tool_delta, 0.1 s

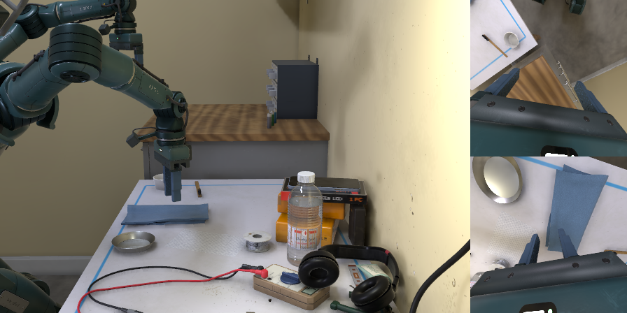R -147 376 1136, 0 100 1, -45 0 89, 38. L -326 139 1567, 0 100 0, -71 0 70, 110. Camera 456, 0 25 97, 100 1 0

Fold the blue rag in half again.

R508516496500500469499 L500500500
